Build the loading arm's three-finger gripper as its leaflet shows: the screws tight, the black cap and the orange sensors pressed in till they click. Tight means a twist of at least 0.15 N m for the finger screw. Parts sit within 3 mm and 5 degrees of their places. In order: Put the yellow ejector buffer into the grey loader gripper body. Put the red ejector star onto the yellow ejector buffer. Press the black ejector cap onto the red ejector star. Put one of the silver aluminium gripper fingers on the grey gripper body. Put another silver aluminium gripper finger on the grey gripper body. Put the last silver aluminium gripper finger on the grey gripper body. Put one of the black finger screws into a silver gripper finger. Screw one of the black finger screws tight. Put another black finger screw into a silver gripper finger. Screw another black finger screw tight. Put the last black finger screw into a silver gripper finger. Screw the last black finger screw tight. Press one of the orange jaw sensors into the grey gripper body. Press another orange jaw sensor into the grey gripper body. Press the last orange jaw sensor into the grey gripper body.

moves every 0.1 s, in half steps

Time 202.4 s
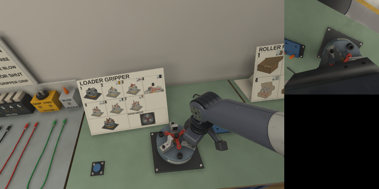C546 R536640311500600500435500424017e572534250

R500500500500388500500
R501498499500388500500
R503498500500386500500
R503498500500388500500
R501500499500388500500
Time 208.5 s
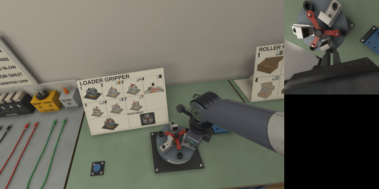C546 R536640311500600500559500581011e572534250

hold
hold
R501498499500500500510
R501498499500500500506
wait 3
R503500500
hold
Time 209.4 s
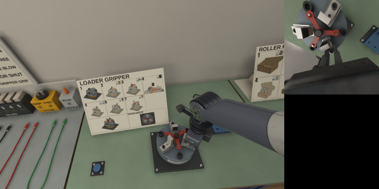C546 R536640311500600500560500580017e572534250

hold
hold
R505482503501502501500
R514468509503506506513
R538470525506512516500
R563482543510518526500
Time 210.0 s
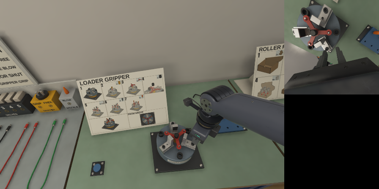C546 R541635315492600503564503576030e575533248

R579492555512524532500
R585500561514526530500
R586508563517526525500
R587514564519526521500
R589520563519526518500
